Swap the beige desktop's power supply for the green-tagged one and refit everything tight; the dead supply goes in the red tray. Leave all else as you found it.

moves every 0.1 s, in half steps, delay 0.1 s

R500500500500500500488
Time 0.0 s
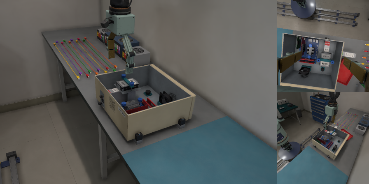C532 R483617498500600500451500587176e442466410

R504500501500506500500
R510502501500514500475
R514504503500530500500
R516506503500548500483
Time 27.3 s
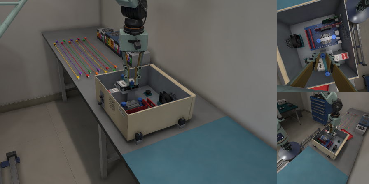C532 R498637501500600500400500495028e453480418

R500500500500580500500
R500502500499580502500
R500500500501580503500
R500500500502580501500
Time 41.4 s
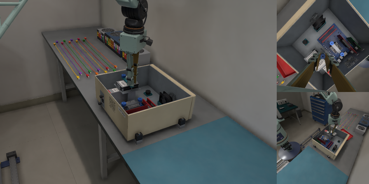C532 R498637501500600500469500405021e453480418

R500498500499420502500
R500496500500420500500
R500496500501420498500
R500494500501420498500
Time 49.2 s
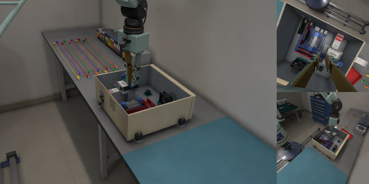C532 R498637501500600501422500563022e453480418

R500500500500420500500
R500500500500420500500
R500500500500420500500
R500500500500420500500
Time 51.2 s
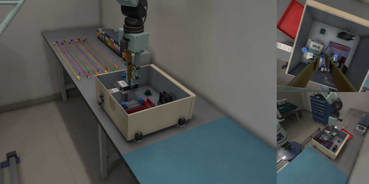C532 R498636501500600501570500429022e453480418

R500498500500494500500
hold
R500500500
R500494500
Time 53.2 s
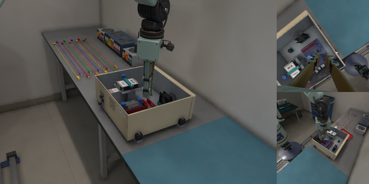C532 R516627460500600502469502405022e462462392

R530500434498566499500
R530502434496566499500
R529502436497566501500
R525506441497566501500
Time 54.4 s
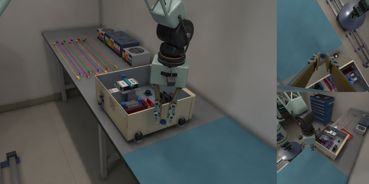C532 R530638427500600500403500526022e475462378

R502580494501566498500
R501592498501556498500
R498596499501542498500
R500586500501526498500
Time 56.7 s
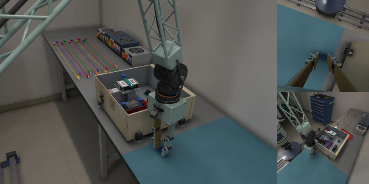C532 R531671425500600500435501576036e490482390

R500442500500504500500
R500418500500510500500
R498402499500518500500
R499398502499530502500
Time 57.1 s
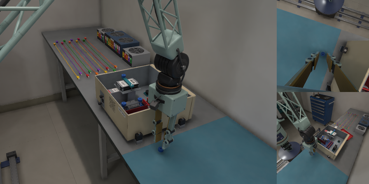C532 R531660425501600500438501578036e484474386

R498400506499546502500
R495408513499556502500
R487420525499562502500
R482436540499566502500
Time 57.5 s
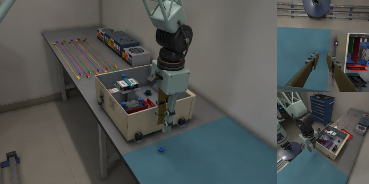C532 R530638426501600500465500594036e474461378

R476452555499566502500
R470464568499566502500
R464480578499566502500
R458490589500564500503
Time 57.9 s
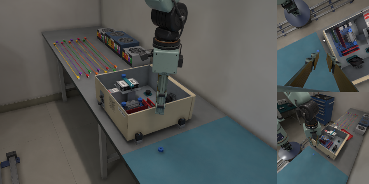C532 R525627437501600500513500599036e466457380

R456498595502564501500
R455498597502564501500
R456498595504564501500
R455498597504564501500
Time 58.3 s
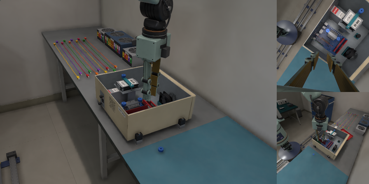C532 R516625457501600498558501581039e461461391

R455500597504566501500
R455500597504566499500
R455498597504564499500
R455496597504564499500
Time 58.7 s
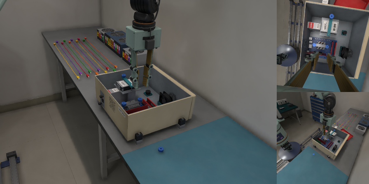C532 R507625478500600499590500544039e456466402

R455500597502564501500
R455500597502560501500
R457500597504550499500
R457498593504538499500
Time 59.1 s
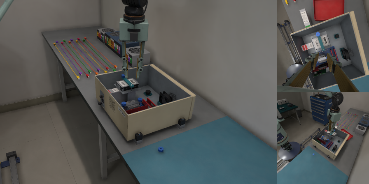C532 R497624499500600498600500498039e450474414

R461498586504524499500
R468500573504514501500
R476500549504506501500
R488500528
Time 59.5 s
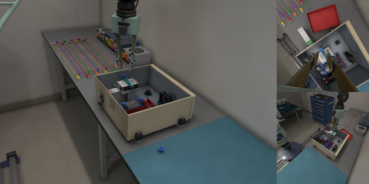C532 R489623517500600498597499477039e446482424

R497500509
hold
hold
hold
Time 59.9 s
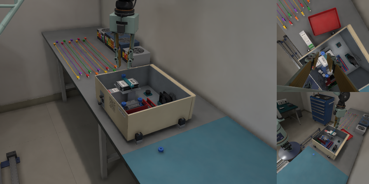C532 R487624521500600499597500476039e445484426

R500514500502500501497
R500530500500500500491
R501550498500500500500
R499560497
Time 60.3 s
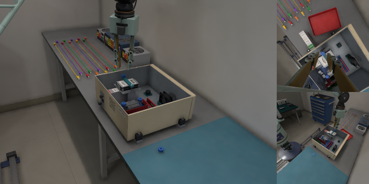C532 R487626521500600500597500476038e446485426

R501552498502500501500
R500534500
R500514500
R500504500500496500486
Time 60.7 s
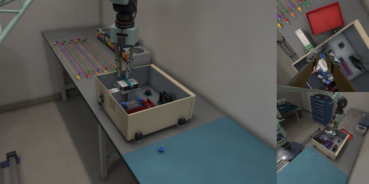C532 R487637521500600500597500476030e447489429

R500500500500468500500
R500498500501436498500
R500498500501420498500
R500500500500418500500
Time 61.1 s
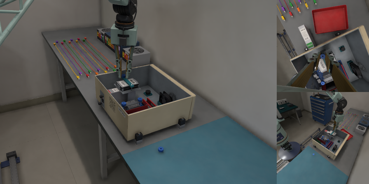C532 R487638521500600500600500500023e447489429

R500500500500420500500
R500500500500420500500
R500500500500420500490
R500500500500420500500
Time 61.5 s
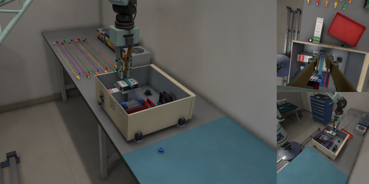C532 R487638521500600500582500558022e447489429

R500500500500420500500
R500500500500420500500
R500500500501420498500
R500500500501420498500
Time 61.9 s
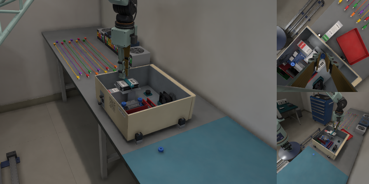C532 R487638521500600500534500594022e447490429

R500500500500420500500
R500500500500420500500
R500500500500420500500
R500500500501420498500
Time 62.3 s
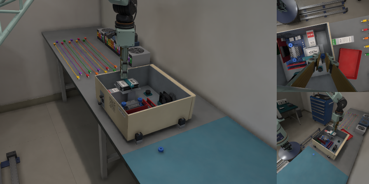C532 R487638521500600500475500597022e447489429

R500500500500420500500
R500500500500420500500
R500500500500420500500
R500500500501422498500
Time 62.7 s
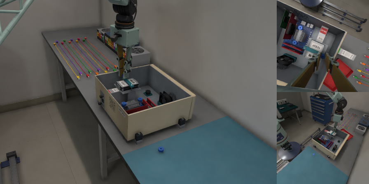C532 R487637521500600500424500565022e447489429

R500500500500422500500
R500500500500420500500
R500500500500418500500
R500500500501420498500
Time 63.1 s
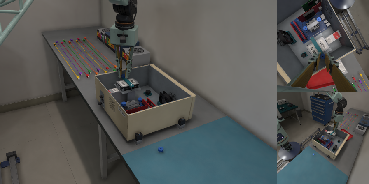C532 R487637521500600500401500511022e447489429

R500500500501420498500
R500500500500420500500
R500500500500420500500
R500500500501420498500
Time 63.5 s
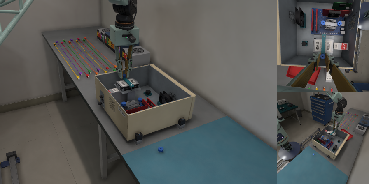C532 R487637521500600500412500452022e447490429

R500500500500420500500
R500500500500420500500
R500500500503420499500
R500500500501420498500
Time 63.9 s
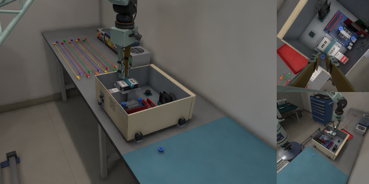C532 R487637521500600500455500411022e447490429

R500500500500420500500
R500498500500420500500
R500500500500420500500
R500500500501420498500
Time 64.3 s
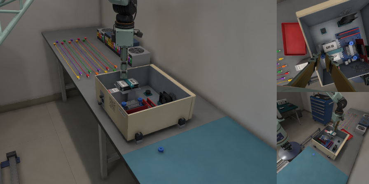C532 R487637521500600500514500401022e447489429

R500500500500420500500
R500500500500420500500
R500498500500422500500
R500500500500448500500
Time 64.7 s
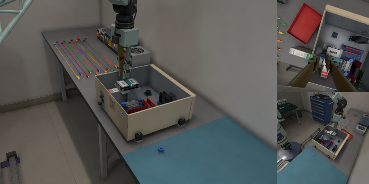C532 R487637521500600500568500426022e447489429

R500500500500480500500
hold
hold
R500500500500534500510
